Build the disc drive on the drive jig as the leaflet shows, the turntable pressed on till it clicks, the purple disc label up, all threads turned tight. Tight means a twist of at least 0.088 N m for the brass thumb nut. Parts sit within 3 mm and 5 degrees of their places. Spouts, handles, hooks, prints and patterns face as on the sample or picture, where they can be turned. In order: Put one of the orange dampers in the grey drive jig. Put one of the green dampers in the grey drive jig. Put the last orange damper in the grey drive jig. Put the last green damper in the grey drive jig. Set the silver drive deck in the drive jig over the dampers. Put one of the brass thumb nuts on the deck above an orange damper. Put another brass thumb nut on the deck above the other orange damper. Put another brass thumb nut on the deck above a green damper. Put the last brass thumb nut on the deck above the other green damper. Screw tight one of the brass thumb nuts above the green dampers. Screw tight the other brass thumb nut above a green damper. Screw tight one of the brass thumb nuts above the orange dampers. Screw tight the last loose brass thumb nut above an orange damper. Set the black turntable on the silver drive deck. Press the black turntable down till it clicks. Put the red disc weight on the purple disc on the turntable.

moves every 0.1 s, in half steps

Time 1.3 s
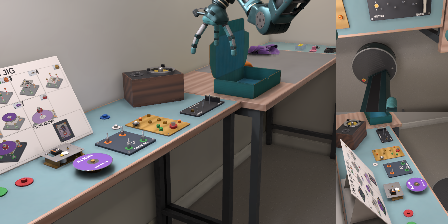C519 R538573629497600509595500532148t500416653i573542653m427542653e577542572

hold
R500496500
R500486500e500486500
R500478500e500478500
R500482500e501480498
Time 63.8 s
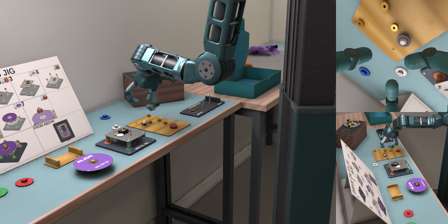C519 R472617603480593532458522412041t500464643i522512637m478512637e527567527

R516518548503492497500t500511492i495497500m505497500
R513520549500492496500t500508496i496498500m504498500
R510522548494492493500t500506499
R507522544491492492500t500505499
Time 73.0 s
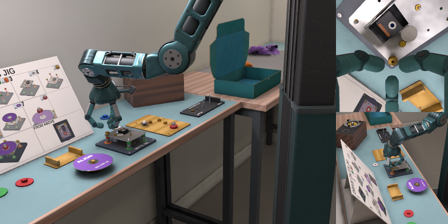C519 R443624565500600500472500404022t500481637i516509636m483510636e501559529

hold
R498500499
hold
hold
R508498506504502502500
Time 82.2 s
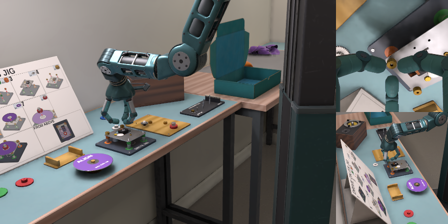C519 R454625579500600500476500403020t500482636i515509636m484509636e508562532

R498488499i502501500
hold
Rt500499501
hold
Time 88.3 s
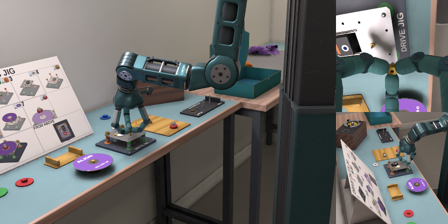C519 R462625552500600501525501403010t500487635i512507635m489506635e531568519

R490502483
R496500494
hold
hold
R499508502
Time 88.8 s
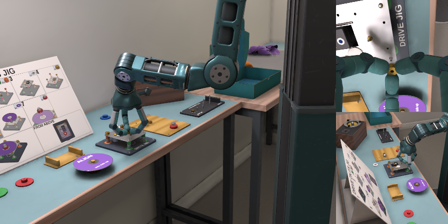C519 R461625551500600500525500403010t500487635i512507635m489506635e530568519

R499518502
R499522502
R499518502
R499516502
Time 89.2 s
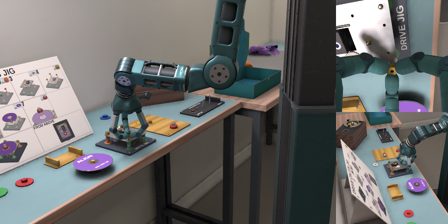C519 R461628551500600500525500403010t500487635i512507635m489506635e530568519

R500514500
hold
hold
hold
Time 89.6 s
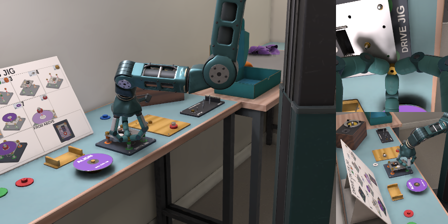C519 R461630551500600500525500403010t500487635i512507635m489507636e530568519

hold
Rt500502499i498498498m503498498
R500496500t500499500i499500500m501500500
Ri501500500m499500500
R499496502t500498500i502501500m499501500
R499488502t500498499i502501499m498501499
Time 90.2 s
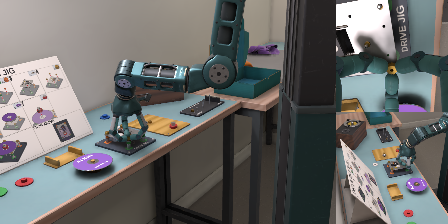C519 R461630551500600500525500403013t500485636i513507636m487507636e530568519

R500476500t500497500i503501500m498501500
R501470498t500497500i503502500m496502500
R500472500t500497501i502501501
R500482500i502501501
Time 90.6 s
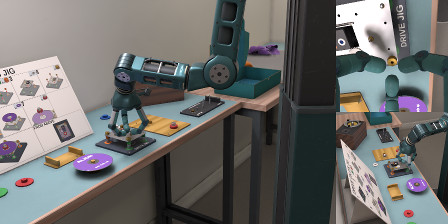C519 R461625551500600500525500403019t500482635i515509635m485509636e530568519

hold
hold
hold
R503498508502502501500
R508498517505508504500
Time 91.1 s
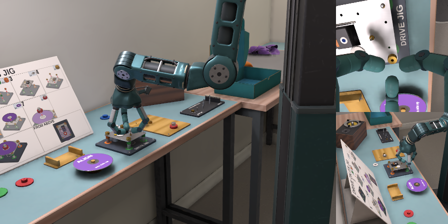C519 R461623551500600500525501403022t500481636i517510636m483510636e530568519

R513496530510516507500
R516496538513522510500
R519494547514526513500
R522494555515530515500
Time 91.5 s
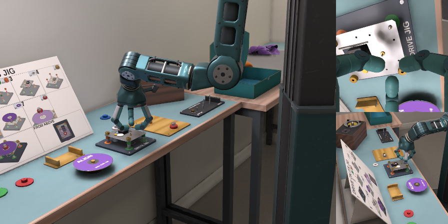C519 R464623559494599509510509401022t500481636i517510636m483510636e533568519

R524494561515532515500
R526496561514532517500
R526498561513532516500
R525500563513534516500
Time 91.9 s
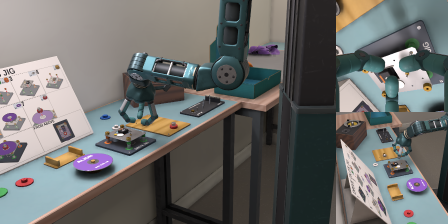C519 R469622572485597520486518403022t500481636i517510636m483510636e536569518

R526502566508534517500
R525504568505534518500
R525508572501534513500
R523512573496534509500
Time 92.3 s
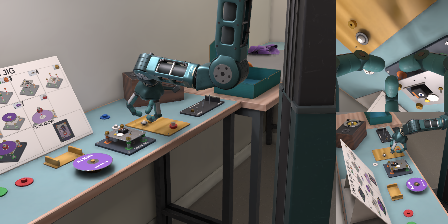C519 R473622584480594527464519409022t500481636i517510636m483510636e535568520

R518518573488534503500
R512522568481530498500
R503522563475526491500
R501522553473522486500
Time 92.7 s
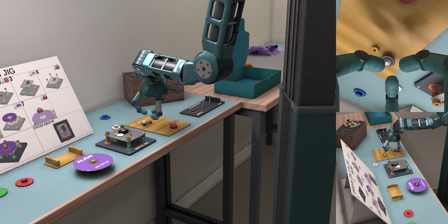C519 R477626598485596522444510418022t500481636i517510636m483510636e524566530

R498520540476516485500
R498516530480512487500
R498512521485508489500
R498508514488506493500
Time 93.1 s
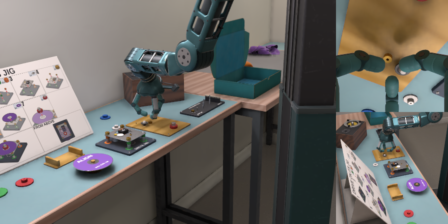C519 R477631606496600506436502424022t500481636i517510636m483510636e513561543

R497506512490504493500
R498504510492502494500
hold
R499502502
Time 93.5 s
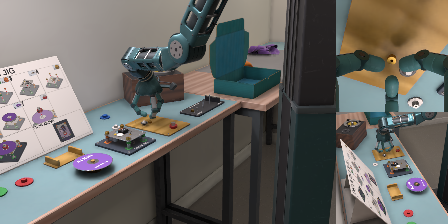C519 R476632608500600500434500425022t500481636i517510636m483510636e509557548

hold
hold
R501514498
R501528498
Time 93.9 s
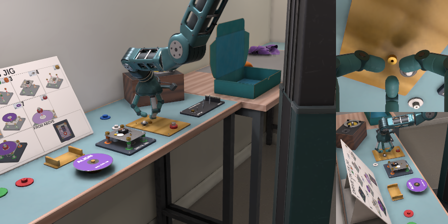C519 R476632608500600500434500425022t500481636i517510636m483510636e508557549

R500532500
R499526502
R500516500
hold
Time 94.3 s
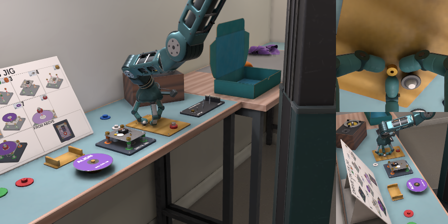C519 R476638608500600500434500425022t500481636i517510636m483510636e507556550

hold
Rt500503500i498499500m502499500
R498502499t500505500i496498500m504498500
Rt500505500
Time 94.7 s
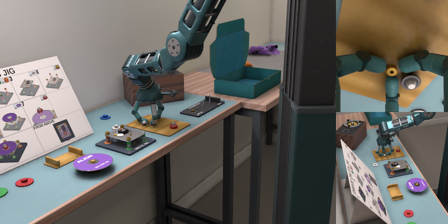C519 R476638608500600500434500425018t500484636i515509636m485509636e507556550

Rt500504500i496498500m504498500
Rt500504500i496498500m504498500
Rt500499500i496498500m500500501
Rt500500499i499499499m502499499
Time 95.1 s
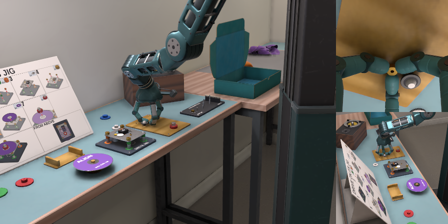C519 R476638608500600500434500425011t500486636i512507637m487507637e507556550

R500500500t500502498i496498497m504498497
R500492500t500505497i495497495m507496495
R501478498
R500458496500502500500
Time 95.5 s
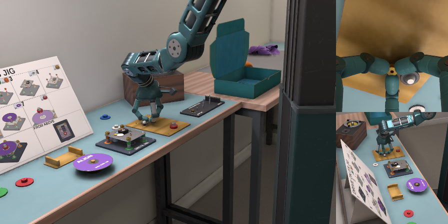C519 R476635608500600500434500425010t500487636i511507635m488507636e507556549

R499444487
R495442461500502500500i495497497
R495452432500504500500
R492472409
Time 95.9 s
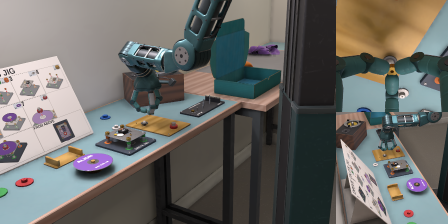C519 R475624598500600501432500426010t500487636i511507635m489507636e512560542

R491488400498504499500
R490500398
R489504399
R491506405
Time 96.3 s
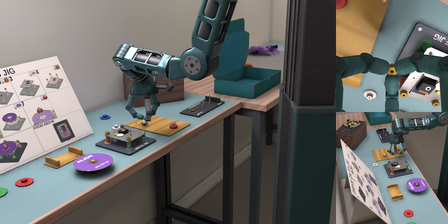C519 R473624580500600500431500427010t500487636i511507635m489507636e517565531

R493504416500498500500
R495502437
R497502457497498501500
R496500479497498501500
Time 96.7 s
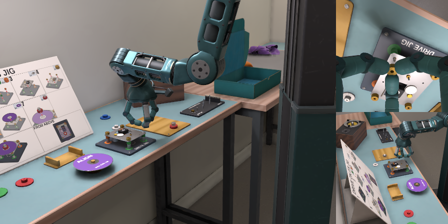C519 R472624566500600501432500426010t500487636i511507635m489507636e520566526

hold
hold
hold
R500510500
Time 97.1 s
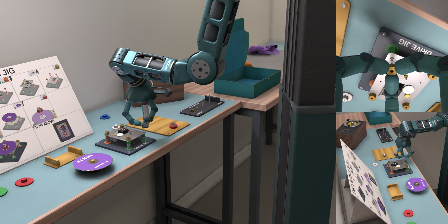C519 R472625566500600500433500426010t500487636i511507635m489507636e521566525

R500520500
R499522502
R499518502
R502516501
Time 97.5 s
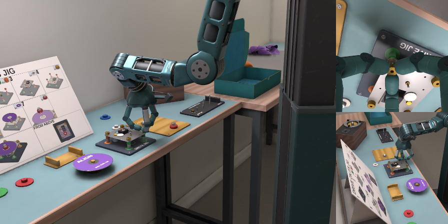C519 R472628566500600500433500426010t500487636i511507635m489507636e520566526

R500514500
R500510500
hold
R502500501
hold
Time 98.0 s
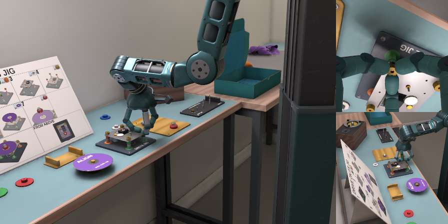C519 R472630566500600500433500426009t500487635i512507636m488507636e520566526

Rt500502498i496497497m504497497
Rt500501499i499499499m501499499
R502498501t500499500i501500500m499500500
Rt500498500i501501500
R500496500t500498500i502501500m499501500
R500484500t500497500m498501499
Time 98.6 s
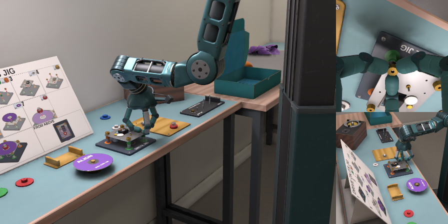C519 R472630566500600500433500426013t500486635i513508636m487508636e520566526

R500470500t500496500i503502499m497502499
R500462500i503502500
R500464500t500498501m498501501
R500476500t500498501
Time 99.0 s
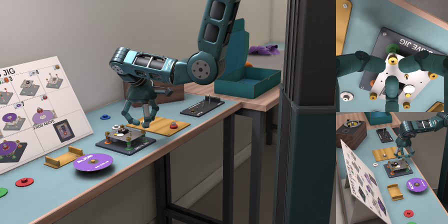C519 R472623566500600500433500426020t500482635i516509636m484509635e521566525

hold
hold
hold
Rt500498503i503502503m497502503
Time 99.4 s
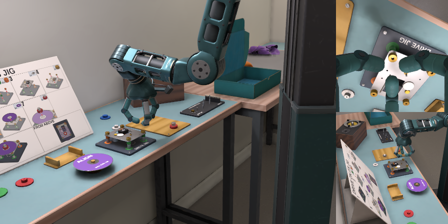C519 R472622566500600500433500426022t500480636i517510636m483510636e521566525

Rt500484512i514508512m486508512
Rt500461518i534520519m466520518
Rt500449513i548527513m452527513
Rt500455504i542524504m458524504
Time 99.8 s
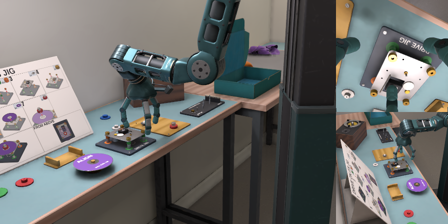C519 R472622566500600500433500426114t500435655i556533655m443533656e520566526

Rt500472498
Rm490506497
hold
hold
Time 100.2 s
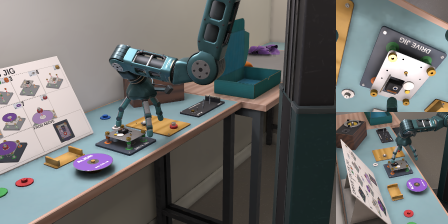C519 R472622566500600500433500426148t500416653i573542653m427542653e520566526

R496500500500496500500t500510500i496497500m504497500
R491500500500488500500t500513500i491495500m510495500
R487500501500478500500i491495500m510494500
R484498502500472500500t500507499i491495499m509495499
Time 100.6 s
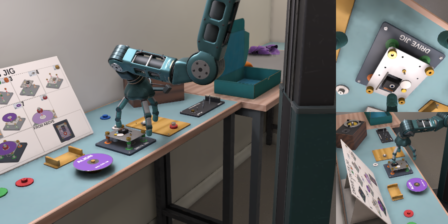C519 R470622566500600500441500419128t500428653i563537653m437536653e520566525

R480498502500466500500t500505499i491495499m509495499
R476498500500462500500t500505500i491495500m510494500
R476500500500460500500t500505500i490494500m511494500
R475500502502460501500t500507500i490494500m511494500
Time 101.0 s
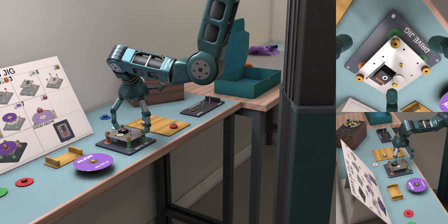C519 R466622566500600499461500408109t500434653i553531653m448530652e520566525

R475498502502460501500t500508500i490494500m511494500
R475498502500460500500t500508500i490494500m511494500
R476498500499460502500t500508500i490494500m511494500
R476500500499460502500t500508500i490494500m510494500
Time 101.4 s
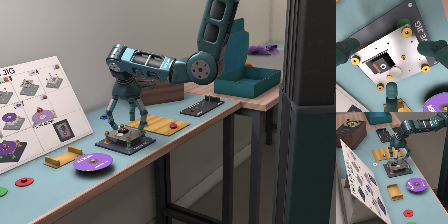C519 R460622567500600500492500400079t500445652i540523653m462522652e520566525

R477500503500462500500t500508500i490494500m510494500
R475500502500462500500t500510500i489494500m510494500
R475498502500460500500t500512500i489494500m510494500
R475498502499460502500t500512500i489494500m510494500
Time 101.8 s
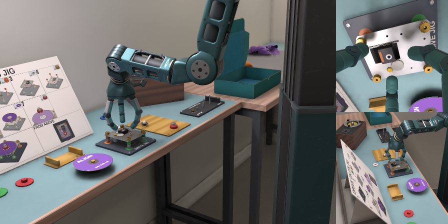C519 R455621567501600500520499402052t500458653i527516653m474515652e520566525

R475498502499460502500t500512500i489494500m510494500
R476498500500460500500t500512500i494496500m504498500
R476498500502460501500t500512500i495497500m504497500
R473498501501460503500t500512500i496498500m503498500
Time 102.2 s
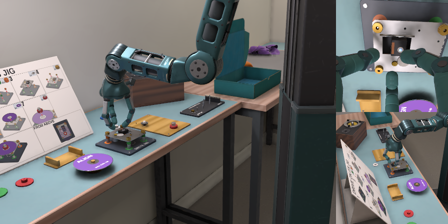C519 R450621567500600500547500412030t500474653i519511653m481511653e519566526

R473500501499460502500t500502499i495497498m504498499
R475500502500462500500t500504498i491495496m509495497
R477500503500464500500t500504500i499500500m501500500
R480498502500470500500t500504500i498499500m502499499
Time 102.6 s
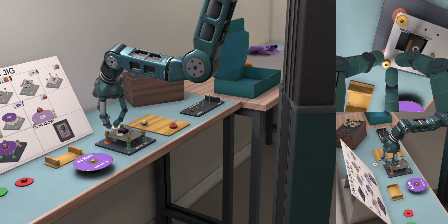C519 R445621568500600500569500427018t500480652i513508651m486508651e517565527

R484498502499476502500t500504499i497498499m503498498
R491498500500484500500t500499501i502501501m498501501
Rt500500501i504502501
R500500500500498500500
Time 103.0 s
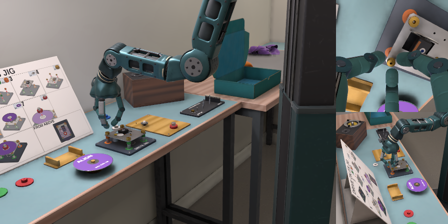C519 R443621568500600500575500434019t500480652i515509652m485509652e516565528

Rm498501501
hold
B499500500
B491500500
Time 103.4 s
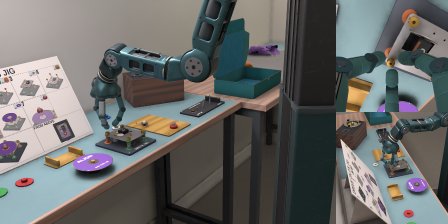C519 R444621568500600500575500434021t500481652i516509652m484509652e516565528

B476500500
B459500499
B449500498
B446500498
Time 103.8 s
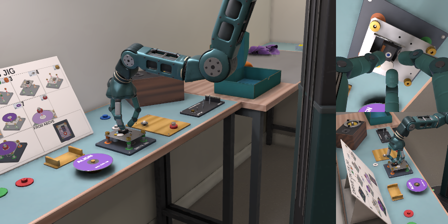C519 R460621566501600500575500434021t500481652i516509652m484509652e530565527

B453500498
B466500498
B484500499
hold
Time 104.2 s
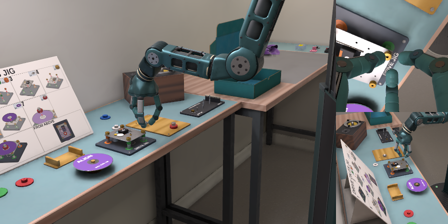C519 R474620566500600500575500434021t500481652i516509652m484509652e545565526

hold
hold
hold
hold
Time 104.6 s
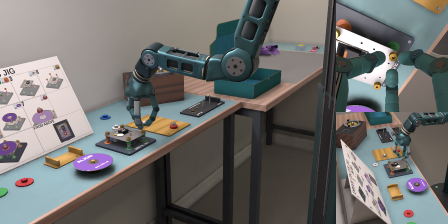C519 R471621566500600500575500434021t500481652i516509652m484509652e544565526

hold
hold
hold
hold
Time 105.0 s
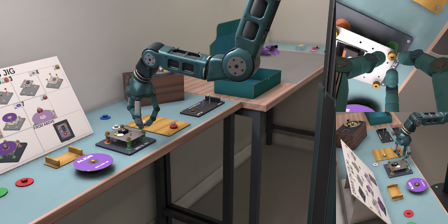C519 R472621566500600500575500434021t500481652i516509652m484509652e545565526

hold
R503500499500496500500
R503504499500492500500
R501512498500490500500
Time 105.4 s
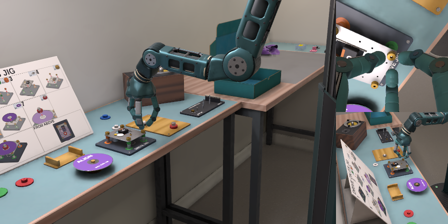C519 R472621566500600500578500437021t500481652i516509652m484509652e545565526

R501518498500490500500
R498520499
R500520500
R500512500
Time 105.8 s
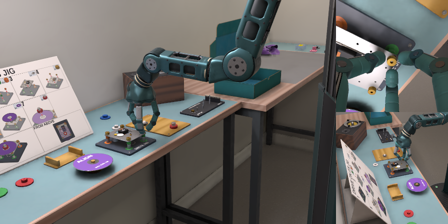C519 R472626566500600500580500440021t500481652i516509652m484509652e545565526

hold
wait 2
R497500501500502500500t500503500i498499500m502499500
R498500504500506500500t500505500i496498500m504498500
R499500502500516500500t500505500m504497500
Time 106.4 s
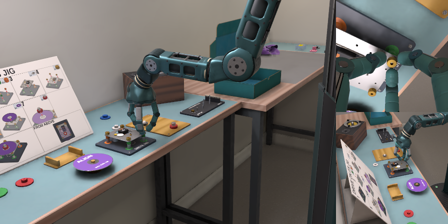C519 R472626566500600500579500438017t500483652i515509652m485508653e545565526

R500500500500532500500t500505500i496498500m505497500
R500500500500560500500t500505500i496498500m500500499
R500500500500588500500t500501500i496498500m500500499
R500500500500606500500t500502499i499499499m503498498
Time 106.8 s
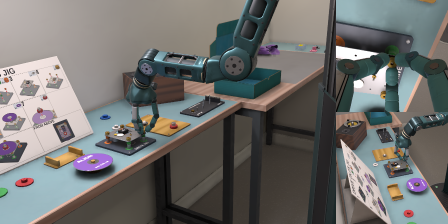C519 R472626566500600500549500413011t500487653i511507653m486508653e541564526

R498500499500614500500t500505497i496498497m508495497
R498500499500618500500t500507496i494497496m510494496
R497500501501620498500m508495497
R497500501501618498500t500506498
